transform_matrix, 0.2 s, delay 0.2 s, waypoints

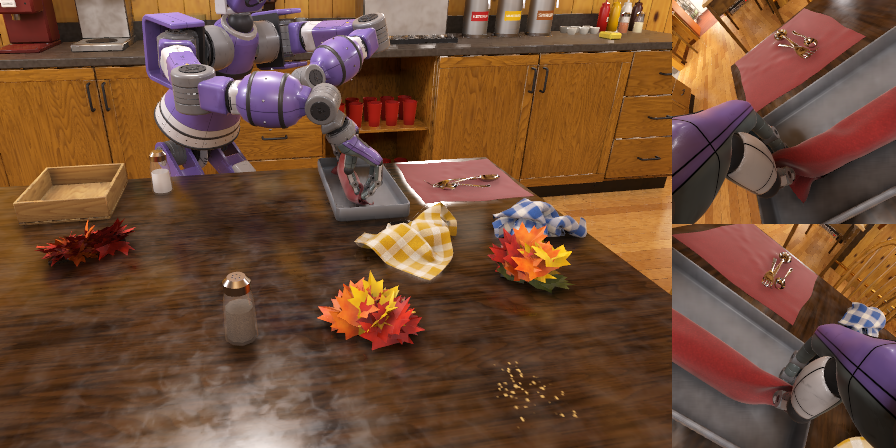R 662 -126 802, -7 -8 -99, 61 78 -11, 0, tips 16 44 122, 20 58 125, 4 56 125, -12 52 121. L 478 21 802, -7 -8 -99, -61 -78 11, 0, tips 16 -43 122, 21 -59 126, 4 -56 124, -12 -52 122. Base. Camera 1359 -987 1258, -60 67 -44, 75 67 0
right matrix: -0.787 0.614 -0.068 0.662 0.618 0.782 -0.081 -0.126 0.004 -0.106 -0.994 0.802; gripper: 0.000; thumb: 0.016 0.044 0.122; index: 0.020 0.058 0.125; middle: 0.004 0.056 0.125; ring: -0.012 0.052 0.121
left matrix: 0.786 -0.615 -0.066 0.478 -0.618 -0.782 -0.084 0.021 0.000 0.107 -0.994 0.802; gripper: 0.000; thumb: 0.016 -0.043 0.122; index: 0.021 -0.059 0.126; middle: 0.004 -0.056 0.124; ring: -0.012 -0.052 0.122
base: 0.000 0.000 0.000

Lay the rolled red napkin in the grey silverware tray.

right matrix: -0.787 0.614 -0.068 0.669 0.617 0.783 -0.081 -0.116 0.004 -0.106 -0.994 0.800; thumb: 0.018 0.061 0.114; index: 0.020 0.043 0.119; middle: 0.004 0.050 0.122; ring: -0.012 0.053 0.121
left matrix: 0.787 -0.614 -0.064 0.485 -0.617 -0.782 -0.084 0.032 0.001 0.106 -0.994 0.800; thumb: 0.017 -0.062 0.114; index: 0.020 -0.043 0.119; middle: 0.005 -0.051 0.122
